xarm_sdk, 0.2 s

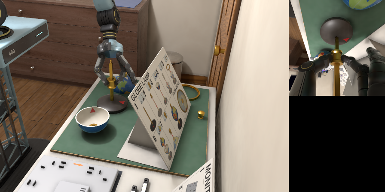R 533 69 137, 20 -56 -81, 96 29 4, 21, tips 0 -24 175, 30 98 176, 0 21 177, -30 98 176. Base. Camera 874 -937 745, -16 82 -54, 98 21 3
arm.set_servo_cartesian([532.8, 69.1, 136.7, 177.4, 36.2, 105.5])
arm.set_gripper_position(118)
arm.move_thumb(0.0, -23.6, 175.1)
arm.move_index(30.3, 97.9, 175.6)
arm.move_middle(0.0, 20.8, 177.1)
arm.move_ring(-30.3, 97.9, 175.6)
base.move(0.0, 0.0, 0.0)

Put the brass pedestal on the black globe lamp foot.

arm.set_servo_cartesian([533.9, 70.1, 98.8, 177.5, 36.7, 105.8])
arm.set_gripper_position(35)
arm.move_thumb(0.0, -10.3, 170.3)
arm.move_index(30.3, 97.8, 175.6)
arm.move_middle(0.0, 1.6, 170.0)
arm.move_ring(-30.3, 97.8, 175.6)
